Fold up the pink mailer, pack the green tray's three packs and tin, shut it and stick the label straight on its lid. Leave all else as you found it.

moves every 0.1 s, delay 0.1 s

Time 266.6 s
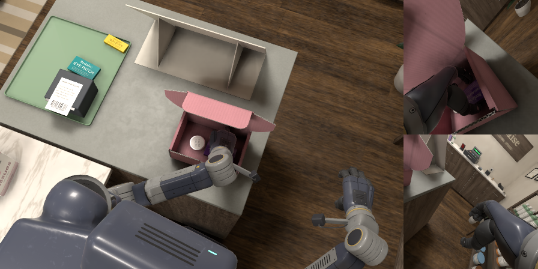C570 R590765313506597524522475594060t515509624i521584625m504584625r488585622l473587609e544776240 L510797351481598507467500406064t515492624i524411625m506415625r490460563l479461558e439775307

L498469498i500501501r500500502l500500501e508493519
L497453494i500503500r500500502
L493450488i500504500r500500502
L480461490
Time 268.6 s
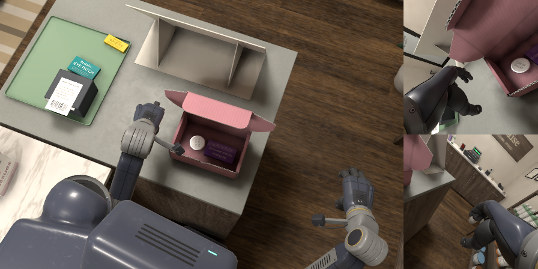C570 R590765313506597524522475594060t515509624i521584625m504584625r488585622l473587609e544776239 L455773365480598505478500403085t515503625i524402626m506403625r490460566l478461559e432777292

L468499530500482500500i500495499e490497528
L469498529501482500500
L469499529501481500500
L470499529500482500500
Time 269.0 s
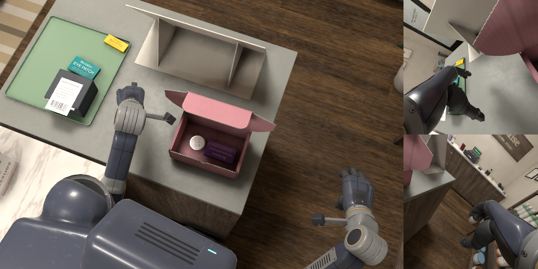C570 R589765314506597524522476594060t515509624i521584625m504584625r488585622l473587609e544776239 L442773379480598499505500400096t515512623i524395624m506393625r490460566l478461559e428775304

L470499529500482501500
L470499529501482501500
L469498529501482500500
L469498529501482500500
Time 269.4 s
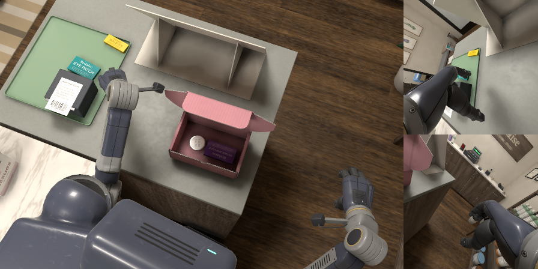C570 R589765314506597524522476594060t515509624i521584625m504584625r488585622l473587609e544776239 L429773392480598493533500405096t515512623i524394624m506393625r490460566l478461559e425771316

L470499529500482500500
L470499529500482500500e491484527
L469498529501482501500
L469498529501482501500
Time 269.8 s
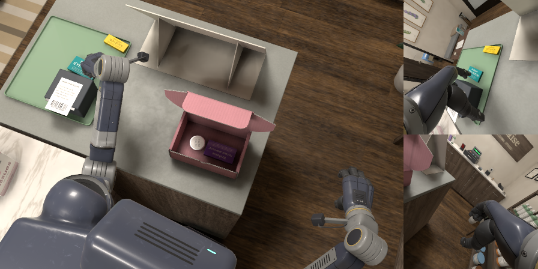C570 R589765314506597524522475594060t515509624i521584625m504584625r488585622l473587609e544776239 L416773405483598487557499418096t515512623i524394624m506393625r490460566l478461559e422764328

L470499529501482500500
L470499528501482500500
L470499529501483500500
L469498529501482501500
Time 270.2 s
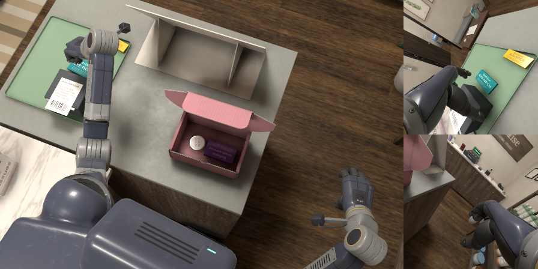C570 R589765314506597524522475594060t515509624i521584625m504584625r488585622l473587609e543776239 L402773418487598483578499437096t515512623i524394624m506393625r490460566l478461559e421754341

L477498522501486501500
L490499509
L498499500501499500500
hold
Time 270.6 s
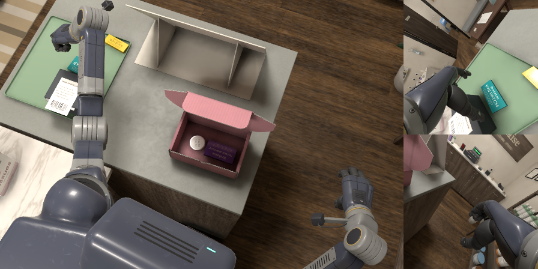C570 R589765314506597524522476594060t515509624i521584625m504584625r488585622l473587609e543776239 L395773426490598482587500450096t515512623i524394624m506393625r490460566l478461559e420747347

hold
hold
hold
L501499499
hold
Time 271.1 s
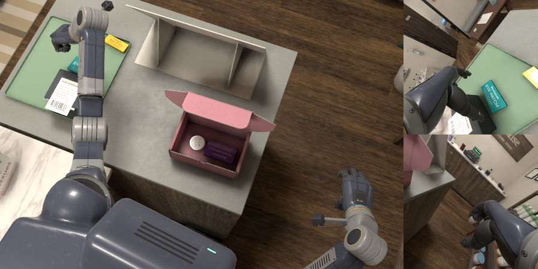C570 R589765314506597524522476594060t515509624i521584625m504584625r488585622l473587609e543776239 L395772426490598482587500450096t515512623i524394624m506393625r490460566l478461559e420747347

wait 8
Lt500503499i498495498m498495499
hold
hold
Lm499499500
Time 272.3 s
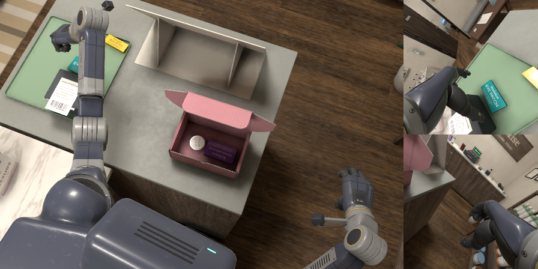C570 R589765314506597524522476594060t515509624i521584625m504584625r488585622l473587609e543776239 L395772426490598482587500450096t515514622i522390623m505389624r490460566l478461559e420747347

hold
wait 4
L501520498
L501540498
L501547498
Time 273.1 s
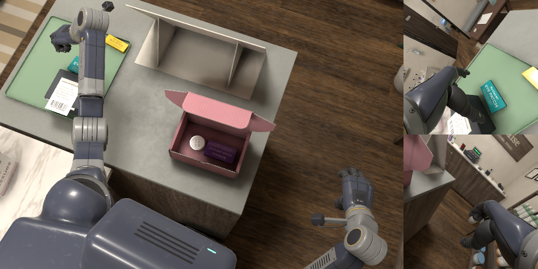C570 R589765314506597524522476594060t515509624i521584625m504584625r488585622l473587609e543776239 L395778425490598482587500450096t515515622i522389622m504389625r490460566l478461559e421750345

L501543498500500500500
L501535498
L501524499
L500512499
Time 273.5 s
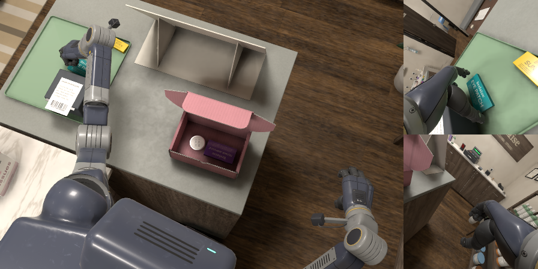C570 R589765314506597524522476594060t515509624i521584625m504584625r488585622l473587609e543776239 L395796425490598481587500450096t515515622i522389622m504389625r490460566l478461559e423753342

hold
L500499498
hold
Lt500488503i502508503m502509501
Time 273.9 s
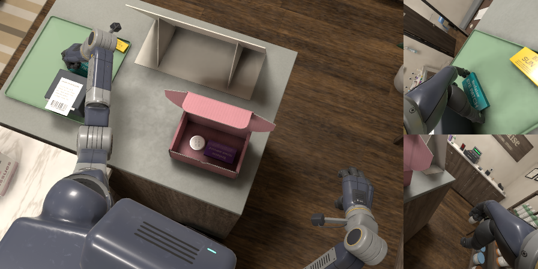C570 R589765314506597524522476594060t515509624i521584625m504584625r488585622l473587609e543776239 L395798425490598482587500450096t515515622i522389622m504389625r490460566l478461559e423753342

Lt500487503i502509503m502510501
Lt500488502
Lt500497501i500504501m501500500
Lt501492502i500506502m500503501r500500499
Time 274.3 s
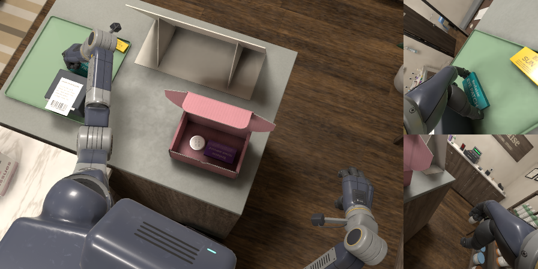C570 R589765314506597524522476594060t515509624i521584625m504584625r488585622l473587609e543776239 L395798425490598482587500450096t515508623i524395624m506396625r490460566l478461559e423753342

Lt501486503i499508503m500506501r500500497l501500498
Lt501481503i499510503m500508501
Lr500500497l501499497
Li500511503r500500497
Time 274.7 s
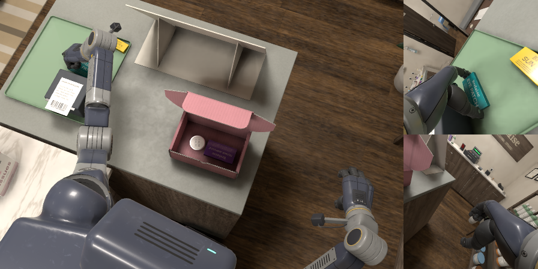C570 R589765314506597524522476594060t515509624i521584625m504584625r488585622l473587609e543776239 L395798425490598482587500450096t515507624i523395625m506396626r490460563l479461557e423753342

Lr500500497l501500497
Lr500500497l500500498
L500497499
L500481499r500499497l500500498
L500462499
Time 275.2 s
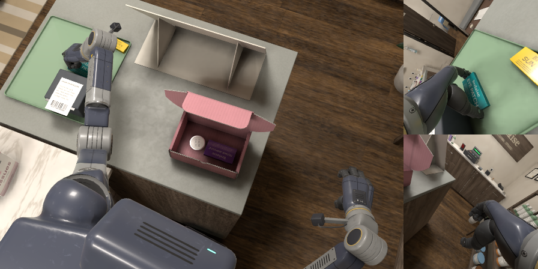C570 R589765314506597524522476594060t515509624i521584625m504584625r488585622l473587609e543776239 L395797425490598482587500450096t515507624i524395625m506396626r490460560l479460554e423753342

L500450498l500499498e494490508
L502450496500501500500e493489508
L507463491500506501500t501482502r499499499l500499499
L511478487500512501500
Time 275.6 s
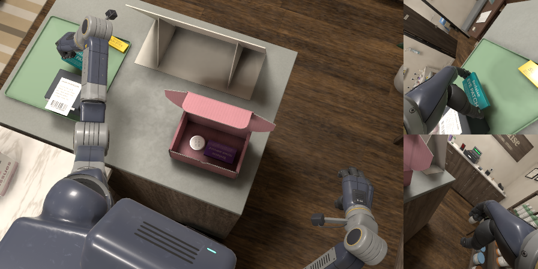C570 R589765314506597524522476594060t515509624i521584625m504584625r488585622l473587609e544776239 L396777425489598483586501449096t515507624i524395625m506396626r491459558l479460552e420750344

L514490483500516501500
L516495482500518501500t502483502m499507500r500499499l500499499
L516499481500519502500
L516499480500518502500
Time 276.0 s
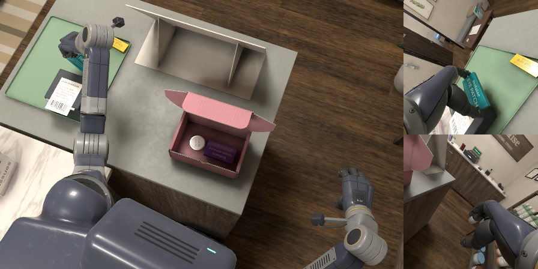C570 R589765314506597524522476594060t515509624i521584625m504584625r488585622l473587609e544776239 L402773418483598487570502429096t516507624i524395625m506397625r490458557l478459552e420759335

L517500480499518501500
L517499480499518501500
L517499481500518501500
L516500481500518501500t500482503m500507501r500499499
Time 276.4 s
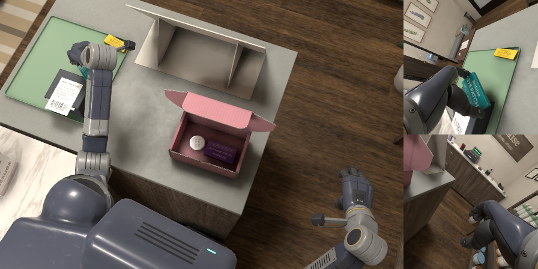C570 R589765314506597524522476594060t515509624i521584625m504584625r488585622l473587609e544776239 L409773409478597492548503412096t516507624i524395625m506397625r490458556l478458551e420766325

L516500480500518501500
L516499480500518501500
L516499480500518501500
L516500480500518501500
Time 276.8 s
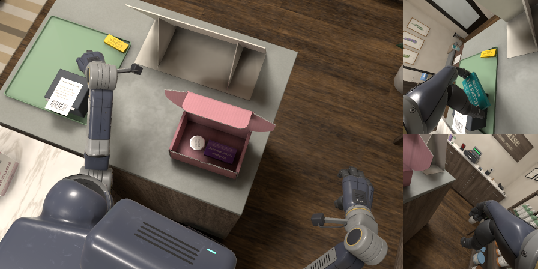C570 R589765314506597524522476594060t515509624i521584625m504584625r488585622l473587609e544776239 L416773402474597499522505403096t516507624i524395625m506397625r490457556l478458551e422771315

L516500480500518501500
L516500480500519501500t499482502i499509503
L516500480500519502500
L516500480500518502500
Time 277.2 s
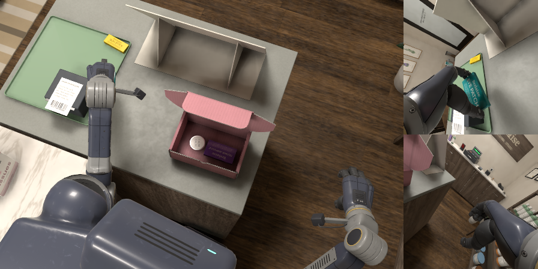C570 R589765314506597524522476594060t515509624i521584625m504584625r488585622l473587609e544776240 L423773393473596507493505400096t515507624i524395624m506397626r490457556l478458551e424774305

L515499480500518501500
L515499481500518501500
L515500481500518501500
L516500480500518501500
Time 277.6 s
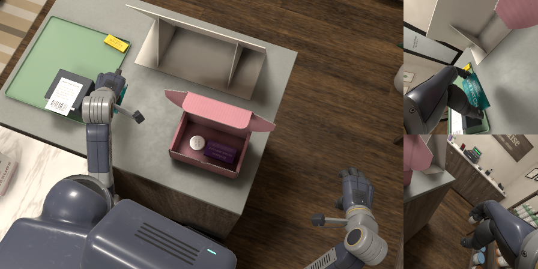C570 R589765314506597524522476594060t515509624i521584625m504584625r488585622l473587609e544776240 L430773385474595515466505406096t514507624i524396625m506397626r490457556l478458551e427776298

L515500480500518501500
L515500480499518501500
L515500480499518501500t502482502
L515500481500518501500
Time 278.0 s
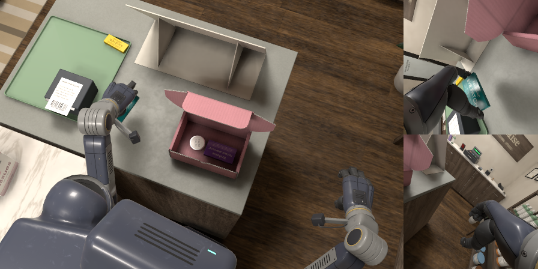C570 R589765313506597524522476594060t515509624i521584625m504584625r488585622l473587609e544776240 L438773377477595521441504419096t514507624i524396625m506397626r490457556l478458551e431777292

L515500481500518501500
L515500480500518501500
L515500480500518501500
L515501481500519502500
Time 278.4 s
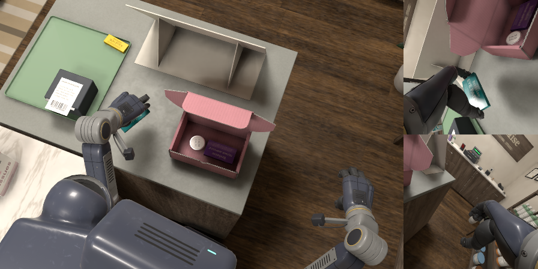C570 R589765314506597524522476594060t515509624i521584625m504584625r488585622l473587609e544776240 L445773369482594528421503438096t515507624i524396625m506397626r490457556l478458551e434777287

L515501481500519501500
L515500481500518501500
L514500481500518501500
L513501482499517501500
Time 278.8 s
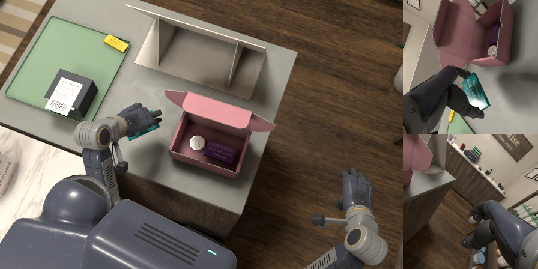C570 R589765314506597524522476594060t515509624i521584625m504584625r488585622l473587609e544776240 L452773361488594532407501463096t515507624i524396625m506397626r490457556l478458551e435777284

L508501489499510501500
L503500496
hold
L499499499500500499500
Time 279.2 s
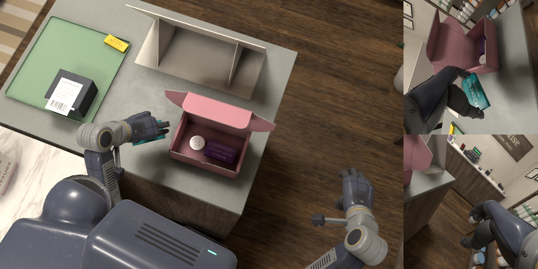C570 R590765313506597524522476594060t515509624i521584625m504584625r488585622l473587609e544776240 L455774357491594533403500475096t515507624i524396625m506397626r490457556l478458551e435777284

hold
L499500499500500500500
L503500499
L522501494
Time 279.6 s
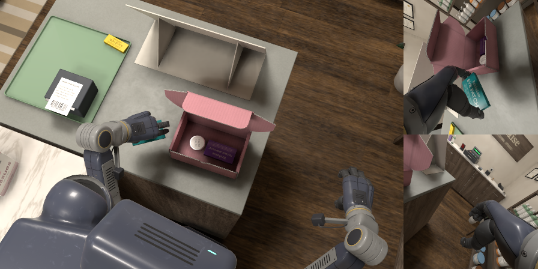C570 R589765313506597524522476594060t515509624i521584625m504584625r488585622l473587609e544776240 L455774357492594533403500475096t515507624i524396625m506397626r490457556l478458551e435777284

L542501489
L552501486
L554501486t500481502
L553501487
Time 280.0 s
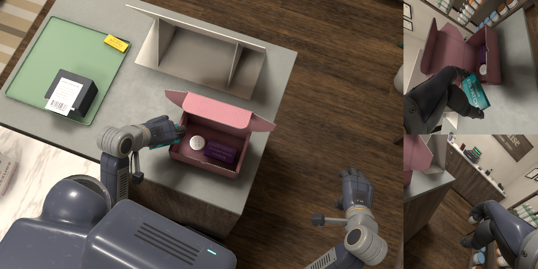C570 R590765313506597524522476594060t515509624i521584625m504584625r488585622l473587609e544776240 L473774353491594533403500475096t515507624i524396625m506397626r490457556l478458551e435777281

L552501488500501499500
L552502488
L550504490e491498541
L538514501495501498500e493497538
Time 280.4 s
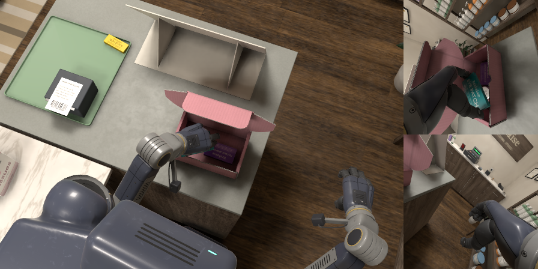C570 R589765314506597524522476594060t515509624i521584625m504584625r488585622l473587609e544776240 L496775348491594533403500476096t515507624i524396625m506397626r490457556l478458551e431777294

L522525514491500497500e496497525
L511531515491500497500
L503532510494500497500
L499528505497500498500
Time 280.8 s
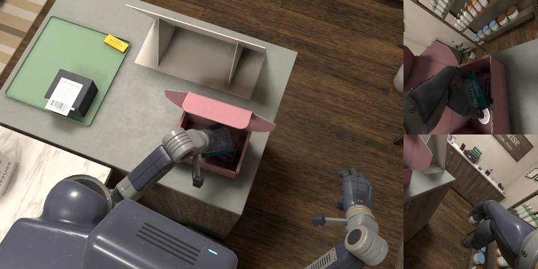C570 R590765314506597524522476594060t515509624i521584625m504584625r488585622l473587609e544776240 L506787351494597522403499476096t515507624i523396625m506397626r490457556l478458551e430777298

L498522502
L499513500
hold
L499502500499500500500
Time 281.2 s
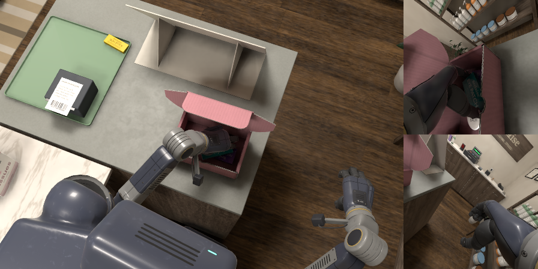C570 R589765313506597524522475594060t515509624i521584625m504584625r488585622l473587609e544776240 L506794352495598521403501476096t515507624i523395625m506397626r490457556l478458551e430777293

hold
hold
L500500499500500500500
hold
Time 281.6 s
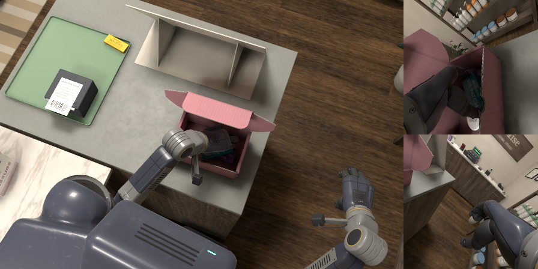C570 R589765313506597524522476594060t515509624i521584625m504584625r488585622l473587609e544776240 L506794352496598520403501476096t515507624i523395625m506397626r490457556l478458551e430777293

L499500500
hold
L499499499500500500500
hold
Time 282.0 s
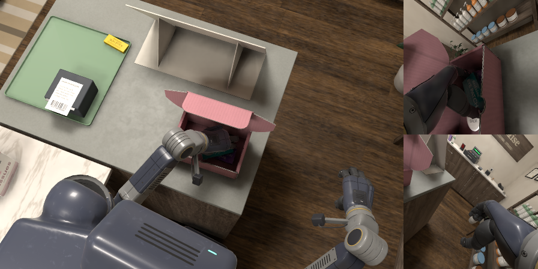C570 R590765313506597524522476594060t515509624i521584625m504584625r488585622l473587609e544776240 L507794352497598520403501476096t515507624i523396625m506397626r490457556l478458551e430777293

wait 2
Lt501482503i500508502m500506500
Lt500492502i500503501m500503500
Lt500501500i500499500m500499500
Lt500501500i500498499m500498500
Lt500502500m500498500
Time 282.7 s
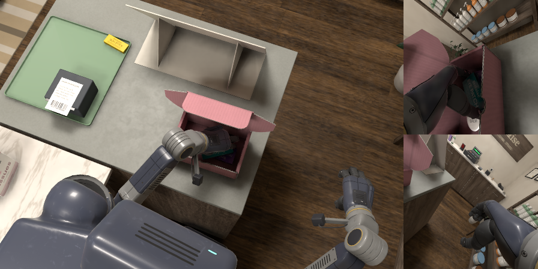C570 R590765313506597524522476594060t515509624i521584625m504584625r488585622l473587609e544776240 L507794352496598520403501476096t515509623i523395625m506397626r490457556l478458551e430777293

Lt500502500
Lm500499500
Li500497499
Lt501499500
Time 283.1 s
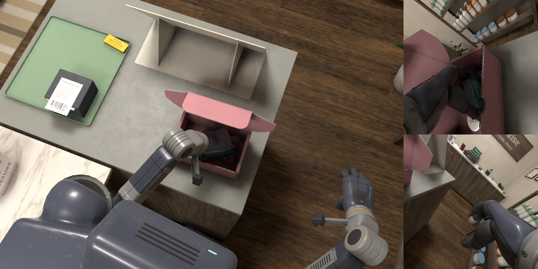C570 R590765313506597524522476594060t515509624i521584625m504584625r488585622l473587609e544776240 L507794352496598520403501476096t514513623i523396625m506395626r490457556l478458551e430777293

Li500496499
Lt501499500i500498499
L499488498501500501500
L498468496503500502500
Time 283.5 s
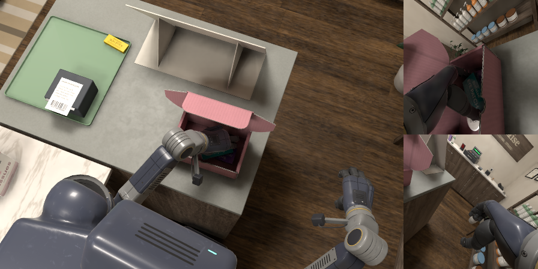C570 R590765313506597524522476594060t515509624i521584625m504584625r488585622l473587609e544776240 L506792352496598521403501476096t515511623i523393624m506395626r490457556l478458551e430777294

L492458490507500502500t500502500i500501501m500499500r500501504l501502502
L485459481510500503500r500501503l501503503
L472471485509500503500t500501500r500502507l500502505
L457486499r500501504l500501504
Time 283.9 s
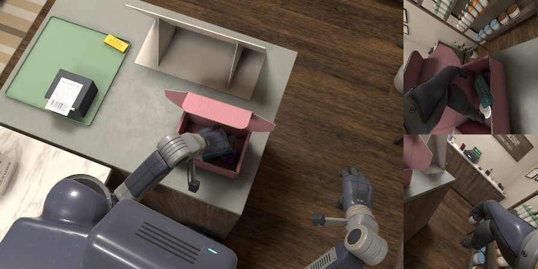C570 R590765314506597524522476594060t515509624i521584625m504584625r488585622l473587609e544776240 L500776347492594533403500476096t515513623i523396625m506394626r490459559l479461554e430777294

L448495510
L445498513t500499500i501498499r500500502l501500502
L445499513r500500502
L445499513l501500502
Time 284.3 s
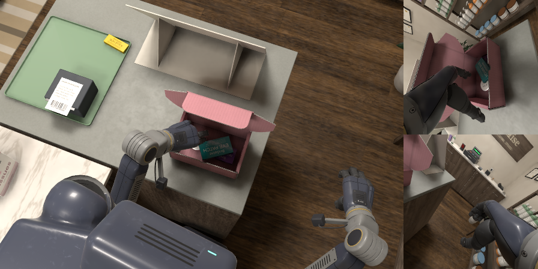C570 R590765313506597524522476594060t515509624i521584625m504584625r488585622l473587609e544776240 L477774353492594533403501476096t515513623i523397625m506394626r490459563l479461557e435777281

L445498513r500500502l500500502
L446497513
L460498509
L482499504r500501501
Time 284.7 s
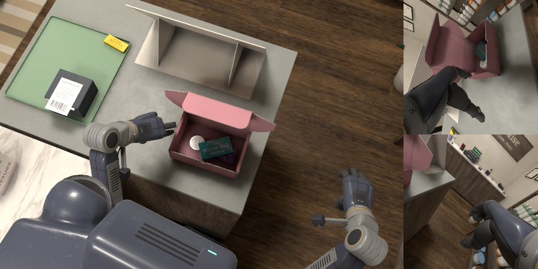C570 R589765314506597524522476594060t515509624i521584625m504584625r488585622l473587609e544776240 L456773358493594533403501477096t515512623i524398626m506394626r490459565l479461559e435777285

L496500500
Lr500500501
Lt500496502i500498500
L495501513499496499500t500487502i500507500m501509500
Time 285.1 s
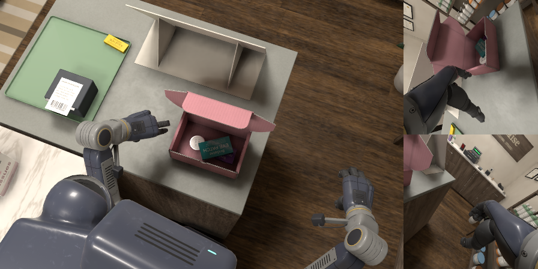C570 R590765313506597524522476594060t515509624i521584625m504584625r488585622l473587609e544776240 L455773358492594533403500476096t515512623i524398626m506394626r490460566l479461559e435777285

L487503535497491498500t500485502i500510500m501511500
L481504549496488497500i500511500m500511500e470496539
L480504553495488496500t500494500i500510500m500511500e471493538
L480504552496487496500t500496500i500511500m500511500e476490536
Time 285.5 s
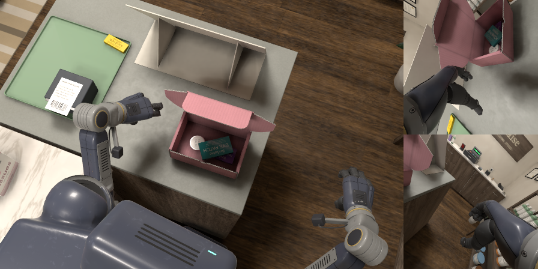C570 R589765314506597524522476594060t515509624i521584625m504584625r488585622l473587609e544776240 L448775377491596526408502461073t515497626i524410626m506407626r490460566l479461559e424776300

L481504551496487496500t500500499i500511500m500512500
L480504550496487496500t500500498i500503500m500506500
L481503551496487496500t500494499i500503500m500505500
L481504552497487497500t500492499m500503499
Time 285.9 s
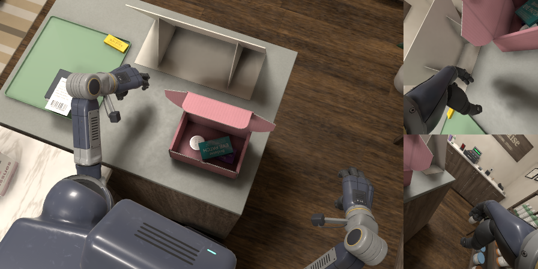C570 R589765313506597524522475594060t515509624i521584625m504584625r488585622l473587609e544776240 L440777399493598516417503444061t515494625i524418626m506417626r490460566l479461559e416769316

L480504552497487497500t500499500i500501500m500501500
L480504551496487496500t500492500i500506499m500507499r500500498l500500499
L481504551496487496500t500496500i500501500m500501500r499500500l501500500
L481504551497487497500t500489499i500505499m500504499r500500499l500500499
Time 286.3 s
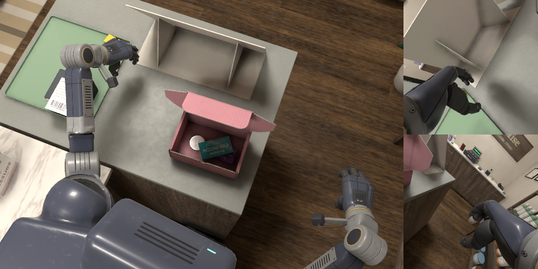C570 R589765314506597524522475594060t515509624i521584625m504584625r488585622l473587609e544776239 L432780422495600508429502429048t515486625i523423625m506423625r490460565l479461559e413759331

L480504551497487497500t500499500i500497500m500498500r500500501l500500501
L482503546497488497500t500501500i500498500
L485502540497490498500
L486502536498491498500
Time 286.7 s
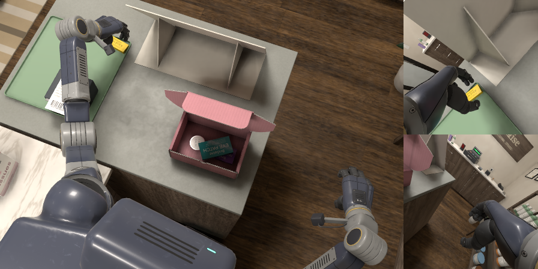C570 R589765314506597524522476594060t515509624i521584625m504584625r488585622l473587609e544776239 L424782442499600501443500418048t515485624i524421625m506421625r490460566l478461560e413744347

L491501523499493499500
L497500508
L499500500
hold
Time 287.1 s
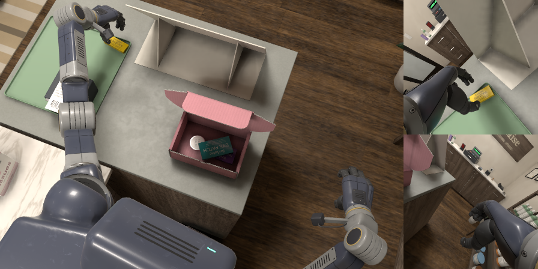C570 R589765314506597524522476594060t515509624i521584625m504584625r488585622l473587609e544776239 L422782449500600499448500415049t515485624i524421625m506421625r490460566l478461560e415736352

hold
hold
L497517499
L494533499500501500500
